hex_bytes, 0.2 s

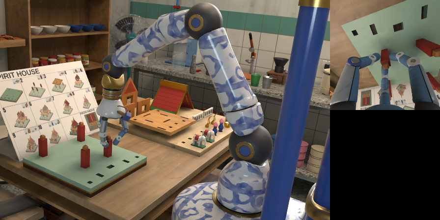R -147 470 1094, -3 100 0, -98 -3 -19, 26, tips 0 -21 147, 18 10 146, -19 10 146. Base. Camera 555, 2 30 95, 100 -8 0

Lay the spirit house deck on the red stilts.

800800800800800800C81800800800800800800800800800800800800
